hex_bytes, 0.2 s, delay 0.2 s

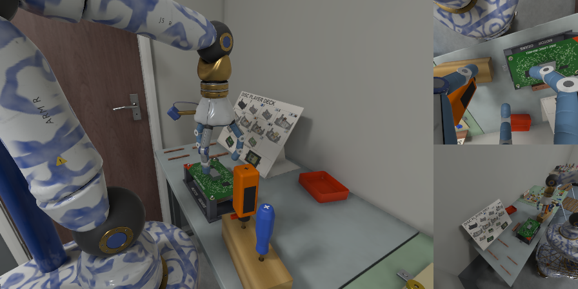R -5 232 451, 0 100 1, 33 -1 94, 86, tips 0 -56 147, 42 25 147, -42 24 147. Base. Camera 437, 0 40 92, 100 0 0

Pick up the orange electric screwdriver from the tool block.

70E78F754812807A3A7A88007E78007E27F18008297E97FF800800800
